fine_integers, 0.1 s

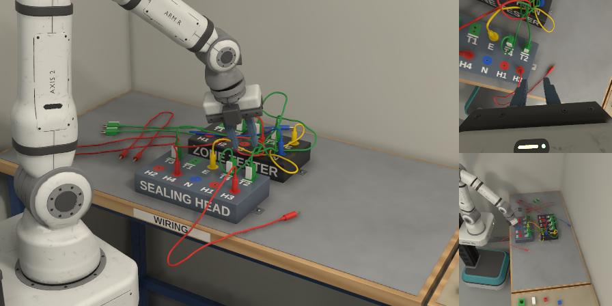R 463 -80 181, 35 -2 -94, 58 -78 23, 29. Base. Camera -534 -1001 805, 65 63 -43, 70 -71 2
46275,-8046,18143,28017,9723,4924,2943,0,0,0

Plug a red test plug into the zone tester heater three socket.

47535,-9444,17671,28477,8215,6904,2943,-25,0,0
